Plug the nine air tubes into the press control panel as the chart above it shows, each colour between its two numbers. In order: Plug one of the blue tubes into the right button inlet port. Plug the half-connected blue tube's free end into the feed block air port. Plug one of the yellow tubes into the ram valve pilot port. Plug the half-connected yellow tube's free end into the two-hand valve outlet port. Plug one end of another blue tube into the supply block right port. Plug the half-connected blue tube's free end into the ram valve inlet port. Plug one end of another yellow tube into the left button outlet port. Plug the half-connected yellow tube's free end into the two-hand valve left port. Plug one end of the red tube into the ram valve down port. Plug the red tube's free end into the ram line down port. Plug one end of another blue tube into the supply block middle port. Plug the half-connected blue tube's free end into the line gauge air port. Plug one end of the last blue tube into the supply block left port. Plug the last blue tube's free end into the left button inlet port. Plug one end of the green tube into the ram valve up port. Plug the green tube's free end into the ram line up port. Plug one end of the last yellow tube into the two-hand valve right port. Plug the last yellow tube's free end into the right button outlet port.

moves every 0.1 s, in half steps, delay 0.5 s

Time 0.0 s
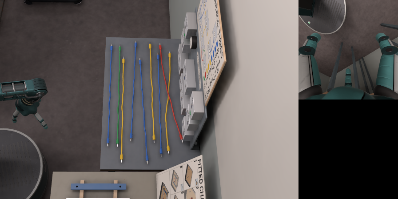C563 R392908429500600500594500534148t500416653i573542653m427542653e352824415

hold
R503498502501502498500t500506500i495497500m505497500
R508494502504508493500t500512500i490494500m510494500
R519486504506516485500t500511500i490494500m510494500
R528480507508524479500t500509500i491495500m509495500
R535472512512532472500t500506500i491495500m509495500
R537468515518538466500t500505500i491495500m509495500
R536462517520540463500t500505500i491495500m509495500
R535460516521540464500t500507500i491495500m509495500
R532456517522540467500t500508500i490494500m510494500
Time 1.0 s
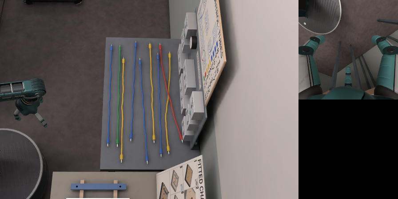C563 R396905431510599504597489523125t500429653i561535653m439535653e348825413

R529452517524542468500t500508500i490494500m510494500
R531444518527542470500t500508500i490494500m510494500
R535438519531540472500t500508500i490494500m510494500
R541430517534538474500t500508500i489494500m511494500
R545422515536538475500t500510500i489494500m511494500
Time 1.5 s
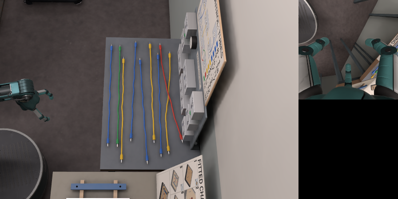C563 R407895435544589510589459482096t500439653i547527653m453527653e335826409

R543422514536536479500t500512500i489493500m511493500
R537428513533530484500t500512500i489493500m511493500
R528444507526522488500t500513499i488493499m512493499
R519462504518514490500t500513499i494497499m506497499
R508480502509508493500t500513500i495497500m505497500
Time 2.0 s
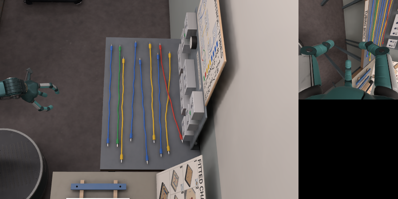C563 R416878439567574512565450442067t500451653i533519653m467519653e326826406

R502492501t500512500i497498500m503498500
Rt500503499i494497498m506497498
Rt500512494i481489490m519489490
Rt500502499i498499499m502499499
Rt500509498i492496496m508496496 B504500504
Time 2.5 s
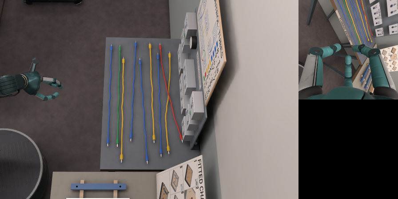C563 R425863442578562512544460419031t500471652i519511652m481511652e324825406

Rt500495503i509505504m491505504 B515500514
Rt500498501i503502501m497502501 B529501527
Rt500496503i508504504m492504504 B543501540
R512506507 B553502548
R509506508t500500501 B558503554
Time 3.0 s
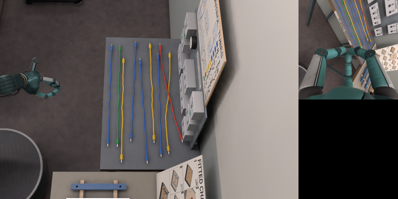C563 R425862442578561512543460419007t500484650i508505649m492505649e324825406

B559503556
B557503552
B551502546
B540502536
B527501525
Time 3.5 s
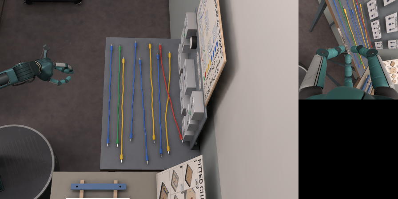C563 R439862468575562523555460427019t500481653i515509652m485509652e344825417

B513500510
R495496492 B505500496
B506500483
B511500470
R506502501 B517500458
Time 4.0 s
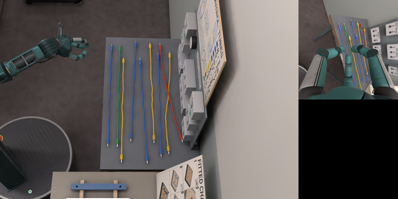C563 R450863498570562535566460436019t500482653i516509653m484509653e364825431

B521499447
B525499436
B528498430
R498498496502500501500 B530498426
B531498424
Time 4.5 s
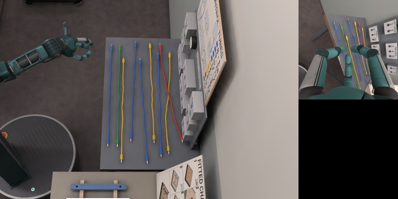C563 R458862492573561530561460431019t500482653i516509653m484509653e369825434

R501500498 B531498425
B529498428
B526498434
B523499442
B520499452
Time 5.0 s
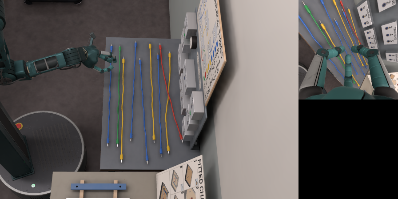C563 R483862474578562512544461419019t500482653i516509653m484509653e380825438

B515499463
B510500477
R498500503 B504500491
hold
R496498502
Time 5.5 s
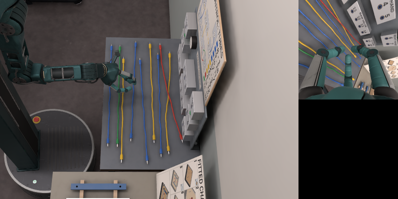C563 R504863449578562493523461411019t500482653i516509653m484509653e396825439

hold
hold
hold
R505498496502506501500t500499500i501501500m499501500
R509496489502512501500
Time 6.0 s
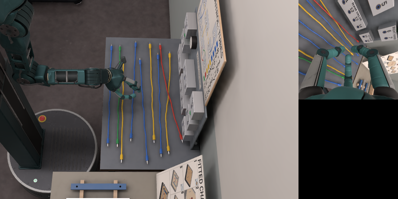C563 R508862443578562488517461410019t500482653i516509653m484509653e401825439

R518496474504522500500
R529500459506530501500
R543510439508538502500
R553520427510544503500
R557532420510548503500
